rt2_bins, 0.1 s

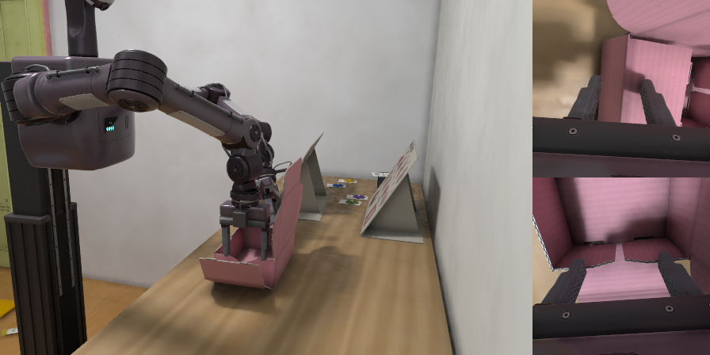R 501 -91 85, 1 0 -100, 100 -7 1, 81. L 530 144 88, 31 -45 -84, -6 -89 45, 45. Base. Camera 737 -1063 503, -19 96 -23, 98 19 2

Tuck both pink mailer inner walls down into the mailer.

0 128 128 128 128 128 128 66 128 123 125 136 125 129 151 128 128 128
